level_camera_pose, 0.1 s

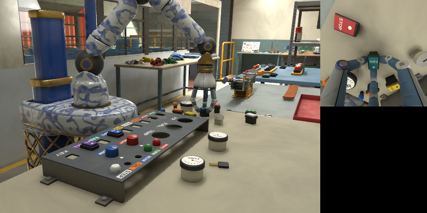R 182 288 1125, 0 100 0, -28 0 -96, 29, tips 0 -24 147, 20 11 147, -19 11 148. Base. Camera 322, 0 24 97, 100 -1 0
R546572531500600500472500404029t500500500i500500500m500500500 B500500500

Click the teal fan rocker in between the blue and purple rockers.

R546570531500600500472500404012t500509496i489494494m510495494
